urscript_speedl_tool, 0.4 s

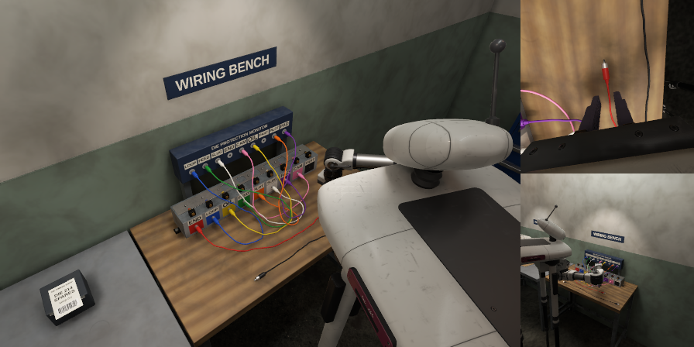R 284 935 936, 12 99 11, 71 0 -71, 24. Base. Camera 1872, 0 65 76, 100 1 0

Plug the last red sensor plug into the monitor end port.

speedl(in_tool([0.023, 0.006, 0.034, 0.00, 0.00, 0.00]), a=5)
rq_move(198)
set_base([0.000, 0.000, 0.000])
